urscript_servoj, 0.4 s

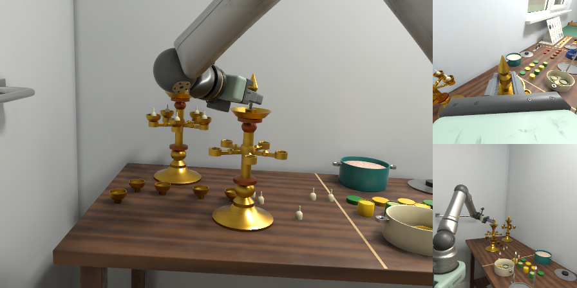R joints -16 34 -2 97 -71 87 -48, 580 -85 280, 7 -96 -26, -100 -7 0, 26. Torso joints 480. Base. Camera -4 566 376, 71 -67 -23, -68 -73 5
servoj([-0.2742, 0.5940, -0.0421, 1.6925, -1.2474, 1.5112, -0.8458])
rq_move(194)
set_torso([0.480])
set_base([0.000, 0.000, 0.0000])

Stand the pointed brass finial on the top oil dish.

servoj([-0.2751, 0.6058, -0.0429, 1.6966, -1.2478, 1.5065, -0.8310])
rq_move(255)
set_base([0.000, 0.000, 0.0004])
